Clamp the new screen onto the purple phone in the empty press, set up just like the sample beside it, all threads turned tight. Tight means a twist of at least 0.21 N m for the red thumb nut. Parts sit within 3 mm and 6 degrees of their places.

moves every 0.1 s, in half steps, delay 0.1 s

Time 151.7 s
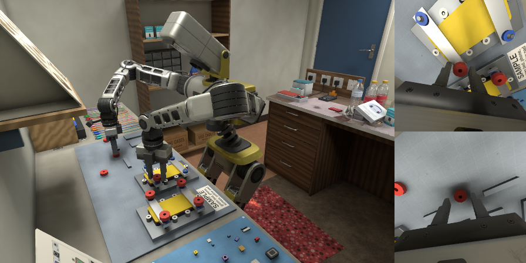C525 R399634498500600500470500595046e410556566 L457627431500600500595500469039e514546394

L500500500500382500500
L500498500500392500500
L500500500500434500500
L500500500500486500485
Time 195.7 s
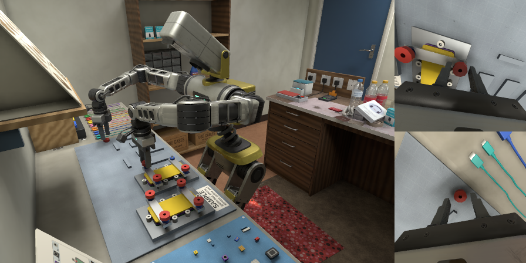C525 R376634538500600500509500600046e419566593 L443627455500600500444500583039e492557404

L501500498501384498500
L500500500500384500500e501480505
L499500502500384500500
L500500500500386500500
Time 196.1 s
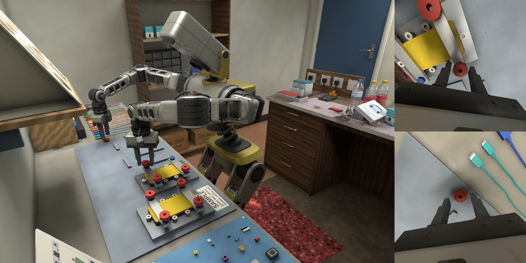C525 R376634538500600500509500600046e419566593 L443626455500600500400500498039e492554405

L500500500502386501500
L500500500502384501500e502478508
L500500500500384500500
L500500500500384500500
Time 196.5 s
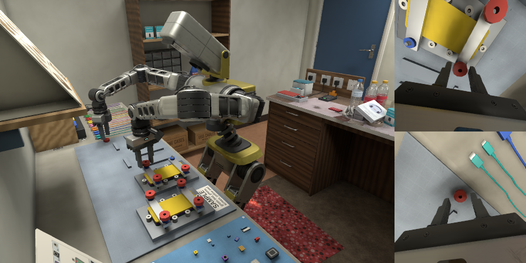C525 R376634538500600500509500600046e419566593 L443627455500600500438500422039e492551406

L500500500500384500500
L500500500500384500500
L500500500500384500500e499476513
L502500501500384500500
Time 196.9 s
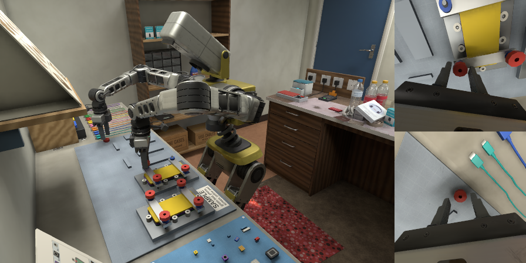C525 R376634538500600500509500600046e420566593 L443627455500600500521500402039e492547409

L500500500500384500500
L500500500500386500500
L500498500502386501500e501472519
L500500500502384501500
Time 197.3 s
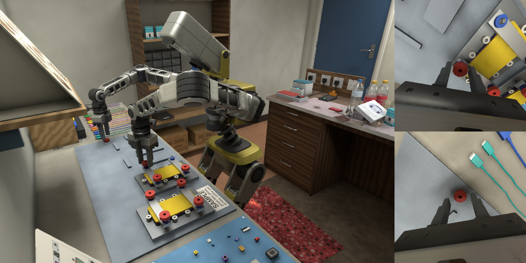C525 R376634538500600500509500600046e420566593 L443627455500600499589500454039e492541412

L500500500500384500500
L500500500500392500500
L500500500500434500500
L502500501501486498485
